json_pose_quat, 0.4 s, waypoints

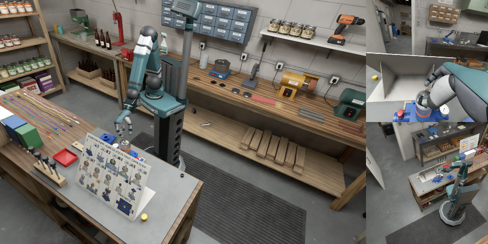R 448 234 245, 9 54 -84, 99 -16 1, 19, tips 15 23 124, 15 70 125, 6 44 73. Base. Camera 857 1003 1008, -60 -52 -61, -70 70 9
{"arm": {"position": [0.448, 0.234, 0.245], "rotation": [0.184, -0.730, -0.621, -0.220], "gripper": 0.019, "thumb": [0.015, 0.023, 0.124], "index": [0.015, 0.070, 0.125], "middle": [0.006, 0.044, 0.073]}, "base": [0.000, 0.000, 0.000]}

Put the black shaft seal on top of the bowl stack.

{"arm": {"position": [0.378, 0.357, 0.175], "rotation": [0.183, -0.602, -0.763, -0.150], "index": [0.015, 0.071, 0.125]}}
